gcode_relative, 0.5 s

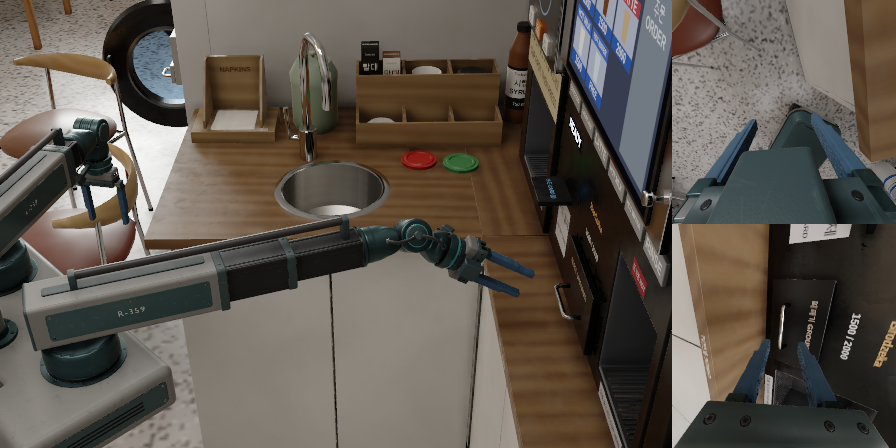R 760 -577 964, 63 -62 -46, 32 -33 89, 40. L 409 396 837, 0 0 -100, 53 -85 0, 80. Camera -365 -1300 1959, 56 62 -55, 73 -68 -3

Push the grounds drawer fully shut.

M2
